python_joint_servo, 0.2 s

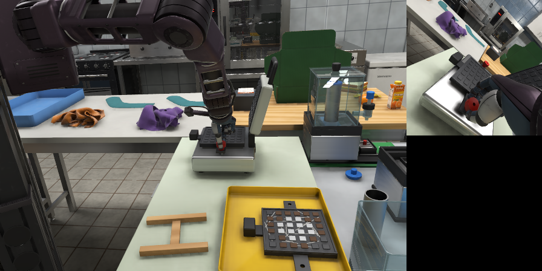R joints 96 52 -141 104 72 -8 12, 458 -186 955, 0 0 -100, 63 77 0, 19, tips 9 23 104, 21 53 105, 4 57 106, -8 35 48, -18 35 43. Torso joints 810. Base. Camera 35 -906 1335, 42 82 -39, 88 -48 -7
arm.servo_j([1.682, 0.913, -2.459, 1.808, 1.250, -0.134, 0.205])
arm.gripper.move(0.019)
arm.move_thumb(0.009, 0.023, 0.104)
arm.move_index(0.021, 0.053, 0.105)
arm.move_middle(0.004, 0.057, 0.106)
arm.move_ring(-0.008, 0.035, 0.048)
arm.move_little(-0.018, 0.035, 0.043)
torso.move(0.810)
base.move(0.000, 0.000, 0.000)

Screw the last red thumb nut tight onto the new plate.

arm.servo_j([1.692, 0.923, -2.449, 1.816, 1.268, -0.154, 0.192])
arm.gripper.move(0.024)
arm.move_thumb(0.009, 0.020, 0.104)
arm.move_index(0.021, 0.057, 0.105)
arm.move_middle(0.004, 0.061, 0.105)
arm.move_ring(-0.009, 0.035, 0.048)
arm.move_little(-0.018, 0.033, 0.044)
